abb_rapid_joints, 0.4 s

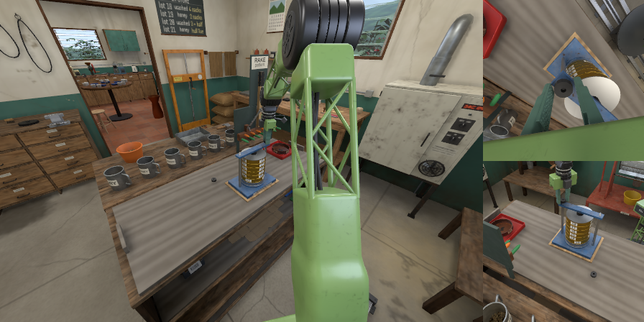R joints 8 29 94 0 58 -96, 837 -102 253, 0 0 -100, -100 2 0, 37. Torso joints 619. Base. Head -10 33. Camera 28 179 681, 83 -15 -54, -18 -98 0
MoveAbsJ [7.5,28.6,93.9,0.2,57.6,-96.4], vmax, fine, tool0;
g_MoveTo 36.7;
Set_torso [619.0];
Set_base [0.0,0.0,0.0];
Set_head [-10.1,33.0];

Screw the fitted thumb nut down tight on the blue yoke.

MoveAbsJ [7.5,28.6,93.8,0.1,57.8,-132.9], vmax, fine, tool0;
